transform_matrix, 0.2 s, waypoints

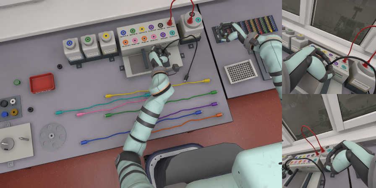R 588 -171 914, 14 89 -43, 98 -17 -4, 0, tips 15 36 90, 16 46 91, 6 37 57. L 590 28 873, 57 -69 -45, -77 -64 3, 0, tips 14 -31 90, 16 -45 92, 6 -38 53. Base. Camera 191 217 1801, 25 -6 -97, -22 -98 0
right matrix: 0.114 0.984 0.138 0.588 0.418 -0.173 0.892 -0.171 0.901 -0.044 -0.431 0.914; gripper: 0.000; thumb: 0.015 0.036 0.090; index: 0.016 0.046 0.091; middle: 0.006 0.037 0.057
left matrix: 0.305 -0.766 0.566 0.590 -0.329 -0.643 -0.692 0.028 0.894 0.025 -0.448 0.873; gripper: 0.000; thumb: 0.014 -0.031 0.090; index: 0.016 -0.045 0.092; middle: 0.006 -0.038 0.053
base: 0.000 0.000 0.000

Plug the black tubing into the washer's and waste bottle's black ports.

right matrix: 0.113 0.984 0.137 0.588 0.429 -0.173 0.886 -0.159 0.896 -0.041 -0.442 0.916; thumb: 0.015 0.038 0.089; index: 0.016 0.045 0.091; middle: 0.005 0.037 0.056
left matrix: 0.305 -0.766 0.566 0.590 -0.317 -0.642 -0.698 0.039 0.898 0.034 -0.439 0.873; thumb: 0.015 -0.035 0.088; index: 0.017 -0.041 0.089
base: 0.000 0.001 0.000
